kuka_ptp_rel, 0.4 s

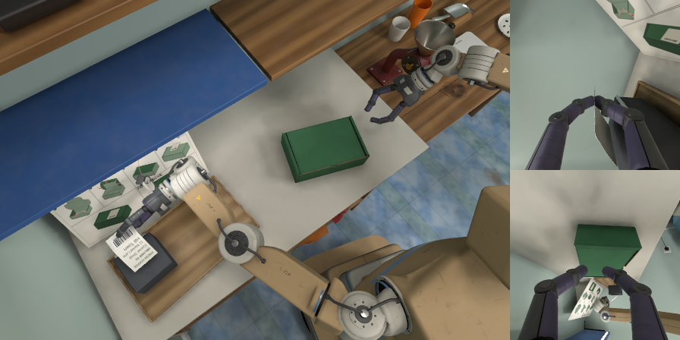R joints 122 15 -124 70 -24 48 0, 519 -40 991, 3 64 -77, -100 5 0, 21, tips 0 -19 146, 0 19 146. L joints 83 42 -66 30 -50 -105 150, 415 738 993, -39 91 -13, 20 -5 -98, 0, tips 0 5 145, 0 -6 146. Torso joints 398. Base. Camera 126 478 1874, 36 -13 -93, -34 -94 0

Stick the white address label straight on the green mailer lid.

R: GRIP(22.0)
L: PTP_REL {A1 3.85, A2 -7.16, A3 -7.75, A4 -0.24, A5 6.84, A6 0.13, A7 -5.55}
L: GRIP(0.1)
